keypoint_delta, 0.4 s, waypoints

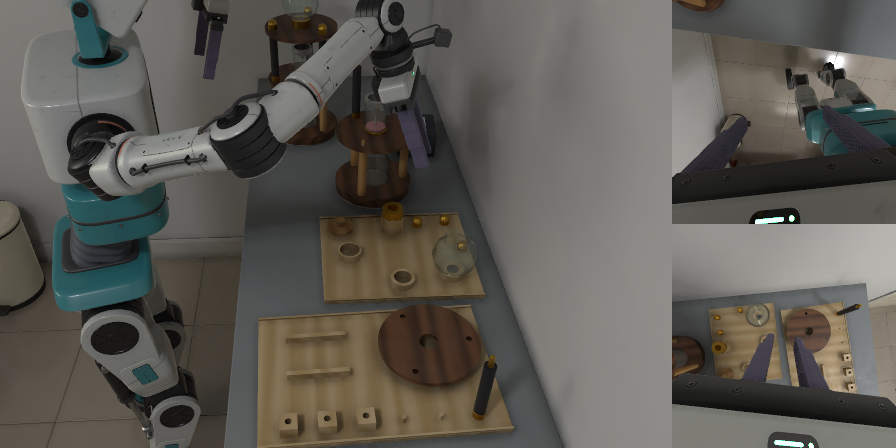R 155 602 945, 33 94 -7, -20 0 -98, 34. L -311 640 1409, -25 97 -8, 32 0 -95, 128. Base. Camera 984, 0 63 78, 100 0 0

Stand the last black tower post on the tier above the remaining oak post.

R548572391525494464480492461 L500500500 B500500500
